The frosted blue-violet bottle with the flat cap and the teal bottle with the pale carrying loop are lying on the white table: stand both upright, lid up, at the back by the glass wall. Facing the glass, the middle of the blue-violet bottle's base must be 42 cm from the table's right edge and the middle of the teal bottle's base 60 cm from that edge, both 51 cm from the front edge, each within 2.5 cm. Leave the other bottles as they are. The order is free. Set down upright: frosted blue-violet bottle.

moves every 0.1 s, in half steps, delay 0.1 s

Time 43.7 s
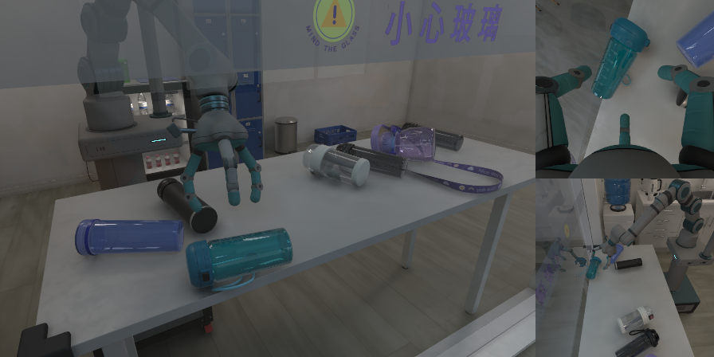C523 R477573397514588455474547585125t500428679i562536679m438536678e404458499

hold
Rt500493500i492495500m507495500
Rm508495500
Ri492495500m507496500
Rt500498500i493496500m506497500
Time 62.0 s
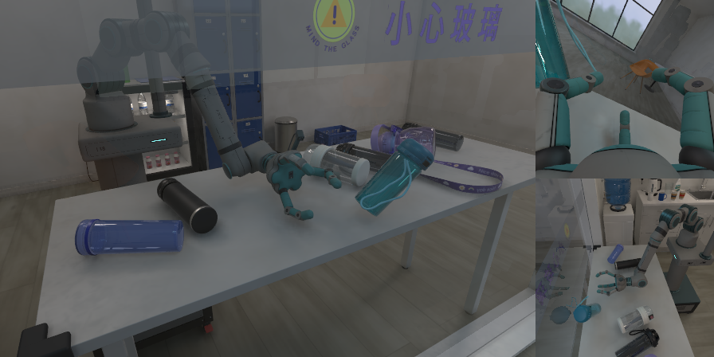C523 R527579421553499415415502447097t500449679i554531679m446531679e428492499

hold
hold
hold
hold
hold
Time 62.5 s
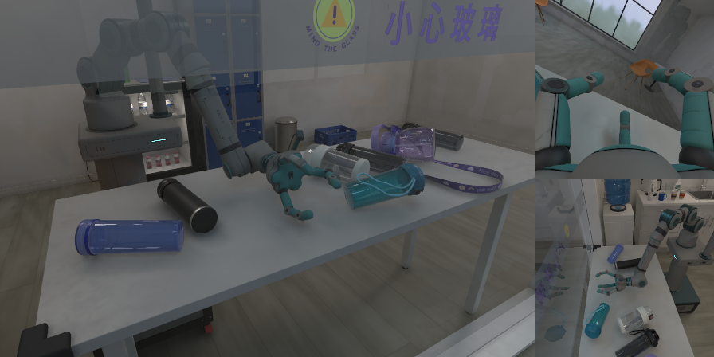C523 R527579421553499415415502447097t500449679i554531679m446531679e428492499

hold
hold
hold
hold
hold
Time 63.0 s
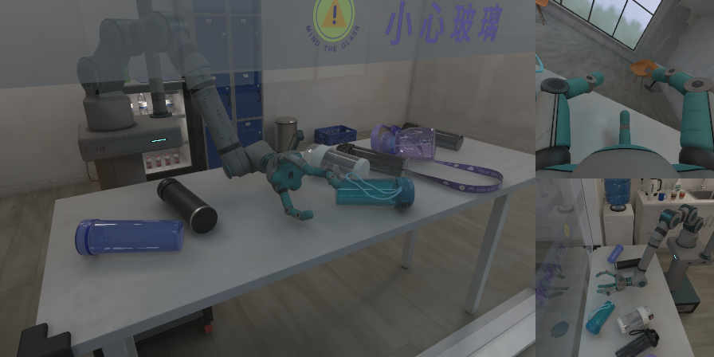C523 R527579421553499415415502447097t500449679i554531679m446531679e428492499

hold
hold
hold
hold
hold
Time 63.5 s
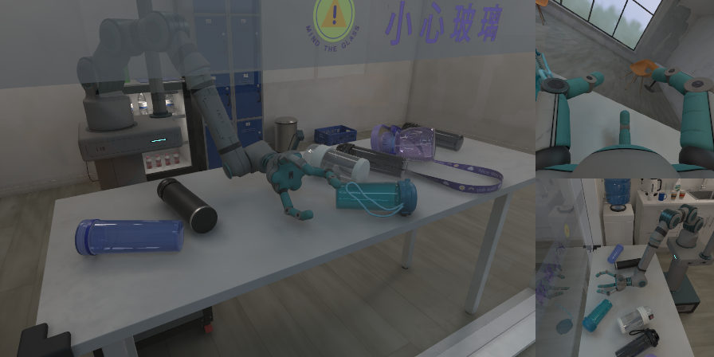C523 R527579421553499415415502447097t500449679i554531679m446531679e428492499

hold
hold
hold
hold
Rt500493500i496498500m504498500
Rt500488501i497498502m503498502
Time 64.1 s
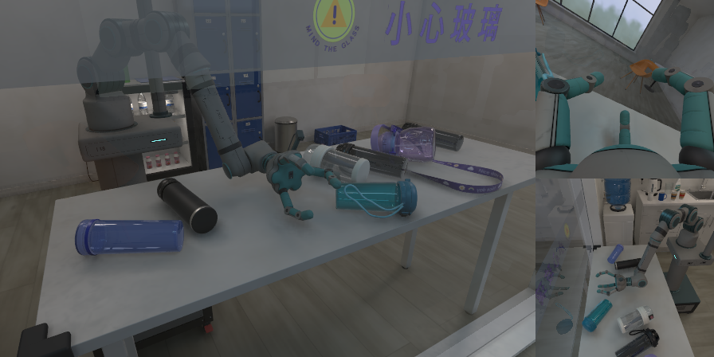C523 R527579421553499415415502447097t500449679i554531679m446531679e428492499

Rt500488501i497498502m503498502
Rt500488500i497498501m503498501
Rt500488500i497498502m503498502
Rt500488499i497498501m503498501
Rt500489499i497498501m503498501
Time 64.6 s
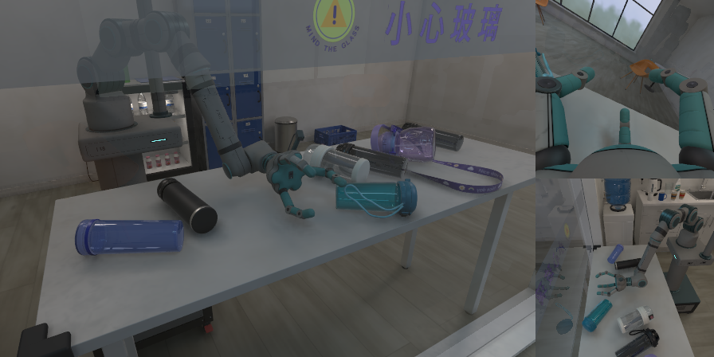C523 R527579421553499415415502447102t500431680i550528681m451528681e428492499

Rt500492500i495498501m504497501
Rt500495500i495498501m504497501
Rt500496500i495497500m505497500
Rt500496500i494497500m506497500
Ri494497500m506497500
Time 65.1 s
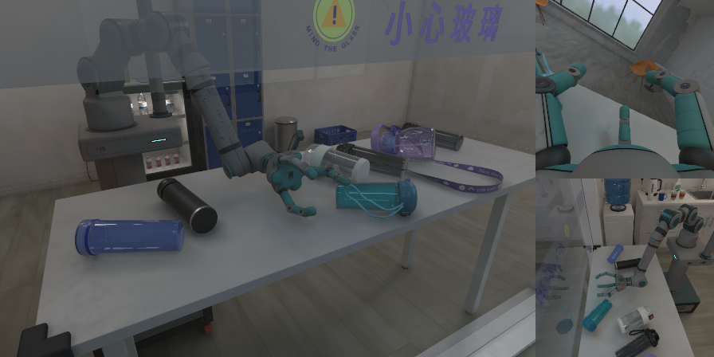C523 R527579421553499415415502447102t500418679i543525683m456525683e428492499

R499496501t500497501i494497500m506497500
R496484507t500497500i494496499m506497499
R495470514t500496500i494496499m506496499
R497454527504506496500t500496500i494496499m506496499
R501444538511514491500t500496500i494497499m506497499
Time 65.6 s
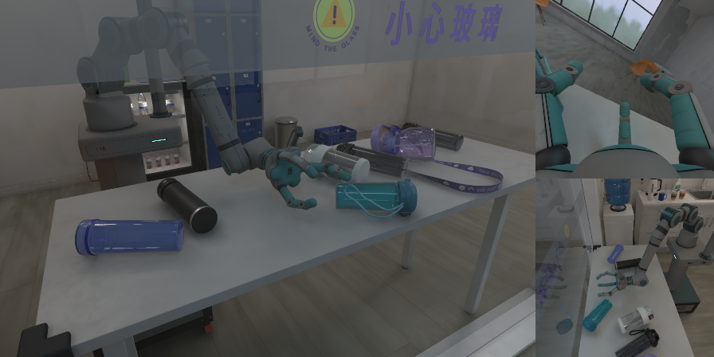C523 R526575423553499415415502447092t500413679i534520682m466520682e427489500

R507446544519524485500t500496500i494497499m506497499
R512454543527530482500t500496500i494497499m506497499
R516464542533534476500t500496500i495497499m505497499
R519472539535534473500t500496500i495497499m506497499
R520482537537534471500t500496500i495497499m506497499
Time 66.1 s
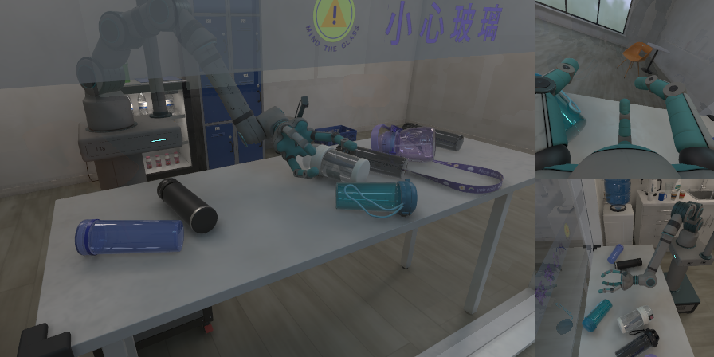C523 R528563434534511407408524469083t500406680i525515681m474515681e428479515

R523484534537532468500t500495499i495497498m505497498
R524488533538530467500t500495499i496498499m503498499
R524490530538530467500t500496499
R523492529538528467500i499499500
R523496526539524465500
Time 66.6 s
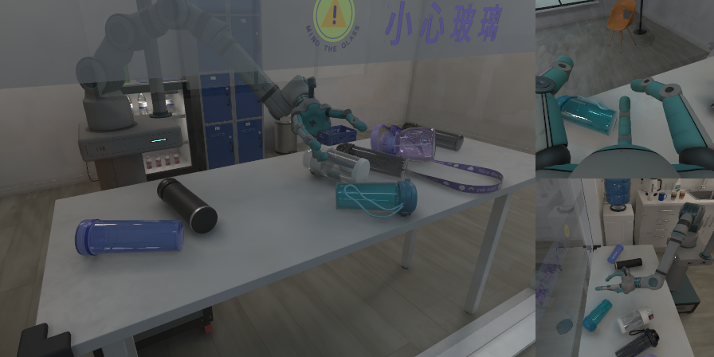C523 R533560443514537408417555510078t500398679i519511679m481511679e432478525

R524500521539524463500t500499500
R524500519539524463500
R522502520538522464500
R524504519536520463500
R524510516538520461500
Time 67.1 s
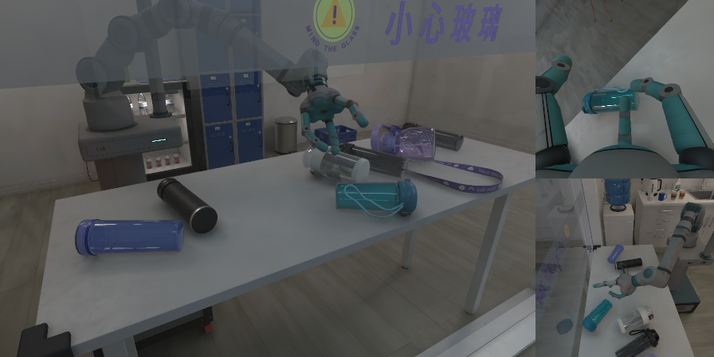C523 R540561450512564424447569549078t500397678i519511679m481511679e432477526

R525508514539518460500
R525512514538518461500
R525516514538518461500
R526520513538516461500
R527522508538516461500
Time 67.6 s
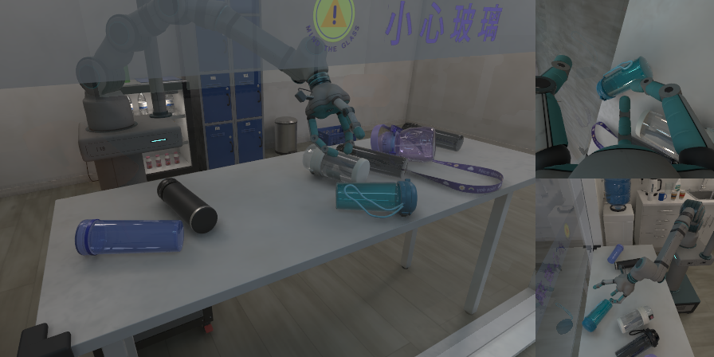C523 R547565455528580447484559579078t500397678i519511679m481511679e430474524

R530528505536516463500
R531532504535514464500
R533538500529512467500
R532540497524510473500
R528538493515504484500
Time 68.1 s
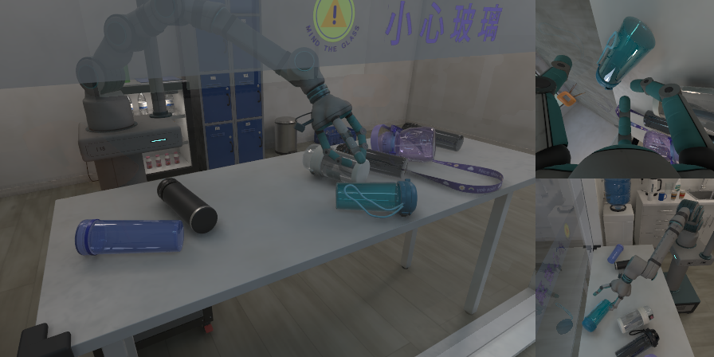C523 R557573457550580467514530594078t500397678i519511679m481511679e430476519

R522528490
R512518495
R503504500500500500500
hold
hold
